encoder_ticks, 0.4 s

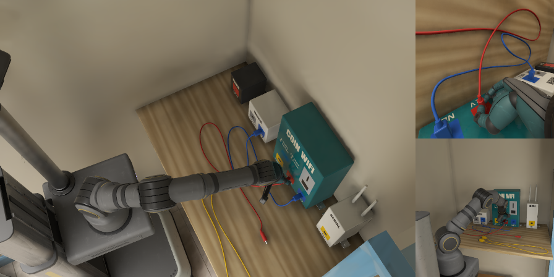R joints 40 46 36 78 -10 38 -132, 631 -124 882, 66 -38 -65, -10 81 -57, 2, tips 16 29 91, 16 49 92, 5 38 52. Torso joints 494. Base. Camera 251 -518 2254, 13 41 -90, 93 -37 -4
2499,2577,2457,2930,1938,2477,550,2,16,29,91,16,49,92,5,38,52,494,0,0,2048

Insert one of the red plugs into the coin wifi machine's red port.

2491,2587,2454,2907,1935,2483,551,0,19,54,71,21,25,71,5,38,52,494,0,0,2048
